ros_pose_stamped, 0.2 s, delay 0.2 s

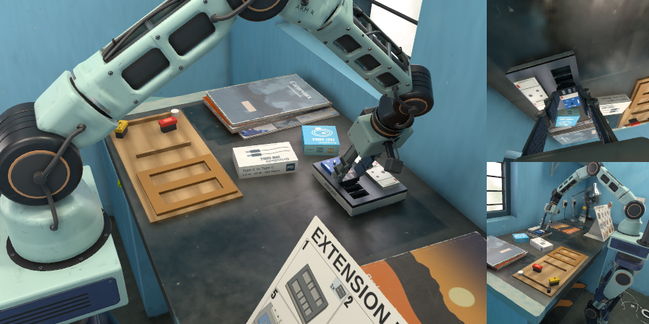R 617 91 69, 0 45 -89, -100 0 0, 43. Base. Camera 63 -614 705, 32 75 -58, 92 -40 0
pose: {position: {x: 0.6172, y: 0.0910, z: 0.0689}, orientation: {x: -0.689, y: 0.687, z: 0.165, w: 0.165}}
gripper: {position: 0.0431}
base: {forward: 0.0000, left: 0.0000, turn_left: 0.000}

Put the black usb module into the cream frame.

pose: {position: {x: 0.6174, y: 0.0909, z: 0.0538}, orientation: {x: -0.689, y: 0.687, z: 0.165, w: 0.163}}
gripper: {position: 0.0323}
base: {forward: -0.0001, left: 0.0001, turn_left: 0.000}
